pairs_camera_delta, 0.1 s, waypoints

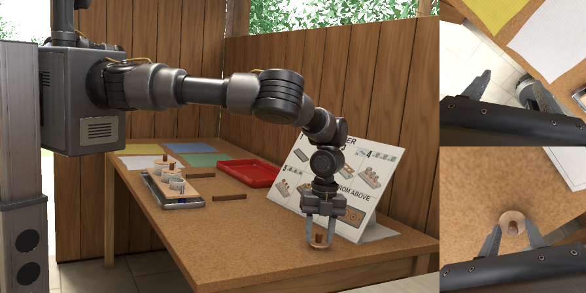R 264 243 1068, -6 98 19, 100 7 -4, 45. L -485 -137 1869, -6 98 20, 79 17 -59, 80. Base. Camera 458, 6 -98 -19

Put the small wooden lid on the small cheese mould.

R: position x=+0 y=+0 z=-1 rotation rx=-0.1 ry=+0.1 rz=+0.0 grip=-6 | L: position x=-1 y=+0 z=+1 rotation rx=-0.1 ry=-0.4 rz=+0.2 | base forward=+0 left=+0 turn_left=+0.0
